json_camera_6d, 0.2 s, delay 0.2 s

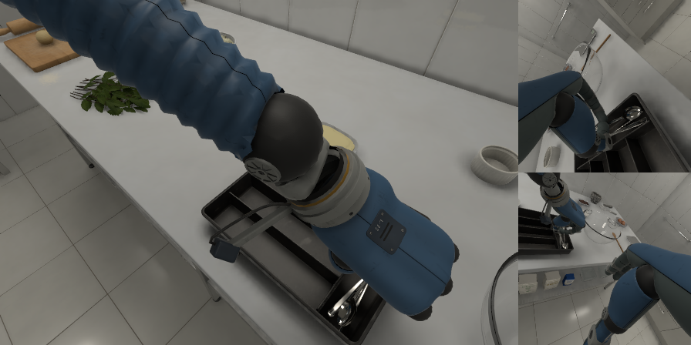R -130 278 140, 3 65 76, 100 -6 0, 154, tips 26 -17 196, 37 167 199, 7 168 200, -22 168 194. L 183 163 442, 25 39 89, -78 -46 42, 0, tips 30 -62 176, 34 -85 178, 11 -71 109, -18 -66 97. Camera 521, -3 -65 -76
{"right": {"position": [-0.130, 0.278, 0.140], "rotation": [-0.046, -0.755, 0.655, 0.998, -0.056, 0.005], "gripper": 0.154, "thumb": [0.026, -0.017, 0.196], "index": [0.037, 0.167, 0.199], "middle": [0.007, 0.168, 0.200], "ring": [-0.022, 0.168, 0.194]}, "left": {"position": [0.183, 0.163, 0.442], "rotation": [-0.575, 0.796, -0.190, -0.780, -0.463, 0.421], "gripper": 0.000, "thumb": [0.030, -0.062, 0.176], "index": [0.034, -0.085, 0.178], "middle": [0.011, -0.071, 0.109], "ring": [-0.018, -0.066, 0.097]}}

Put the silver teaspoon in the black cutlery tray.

{"right": {"position": [-0.130, 0.278, 0.140], "rotation": [-0.046, -0.755, 0.654, 0.998, -0.056, 0.005], "gripper": 0.154, "thumb": [0.026, -0.017, 0.196], "index": [0.037, 0.167, 0.199], "middle": [0.007, 0.168, 0.200], "ring": [-0.022, 0.168, 0.194]}, "left": {"position": [0.184, 0.174, 0.454], "rotation": [-0.572, 0.798, -0.189, -0.780, -0.458, 0.427], "gripper": 0.000, "thumb": [0.031, -0.066, 0.174], "index": [0.033, -0.084, 0.177], "middle": [0.011, -0.071, 0.109], "ring": [-0.018, -0.066, 0.097]}}
